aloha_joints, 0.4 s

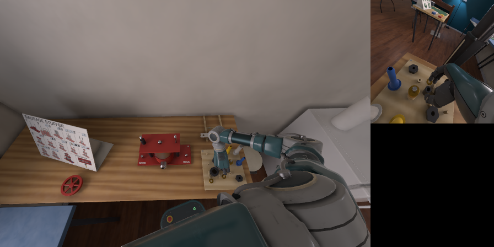R joints 22 53 -63 88 72 -93 -127, 259 -318 69, -7 -25 -97, -95 31 -1, 37, tips 14 21 125, 23 72 125, 6 73 125, -10 40 66, -22 39 59. Torso joints 899. Base. Camera 119 -29 839, 53 -18 -83, -33 -94 0
[0.378, 0.933, -1.093, 1.531, 1.259, -1.618, -2.208, 0.38, 0.014, 0.021, 0.125, 0.023, 0.072, 0.125, 0.006, 0.073, 0.125, -0.010, 0.040, 0.066, -0.022, 0.039, 0.059, 0.899, 0.000, 0.000, 0.000]

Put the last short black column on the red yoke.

[0.368, 0.870, -1.111, 1.422, 1.227, -1.574, -2.252, 0.32, 0.015, 0.026, 0.125, 0.023, 0.069, 0.125, 0.006, 0.069, 0.125, -0.010, 0.040, 0.066, -0.021, 0.039, 0.059, 0.899, 0.000, 0.000, 0.000]
